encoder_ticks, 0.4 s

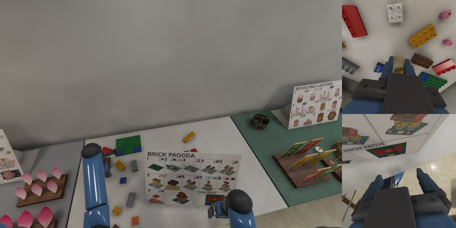R joints 2 -33 136 0 -103 0, 232 -221 79, 0 0 -100, -3 -100 0, 94. L joints 20 3 102 0 -105 96, 428 341 50, 0 0 -100, 90 44 0, 31. Torso joints 666. Base. Camera 110 0 852, 68 0 -73, 0 -100 0
2070,1673,3597,2047,876,2045,94,2272,2078,3208,2046,858,3144,31,666,0,0,2048

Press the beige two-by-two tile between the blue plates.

2070,1673,3597,2048,876,2045,94,2153,2235,3004,2052,908,3162,0,666,0,0,2048
